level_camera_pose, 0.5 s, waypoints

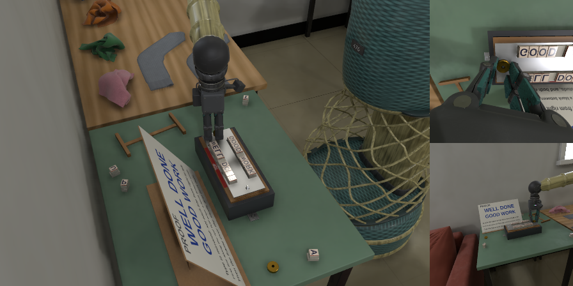R -20 734 797, 0 100 -1, 5 -1 -100, 25. Camera 822, -2 70 71, 100 2 0
R495684449500600499505499400025

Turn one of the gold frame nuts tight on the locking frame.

R496684452500600499424499435019
